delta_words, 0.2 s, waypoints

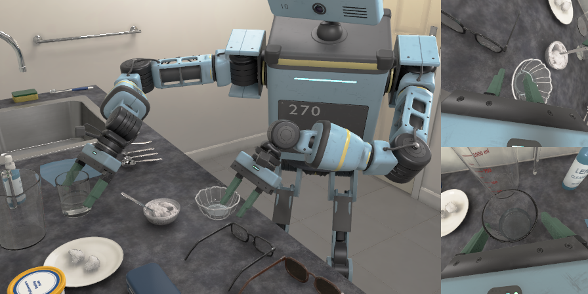R -356 567 968, -52 69 -50, -69 1 72, 108. L 28 573 918, -57 76 -31, -75 -34 56, 40. Camera 613, 0 41 91, 100 0 0

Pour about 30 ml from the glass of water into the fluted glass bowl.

R right 14 up 19 away 14 L right 9 up 16 away 5
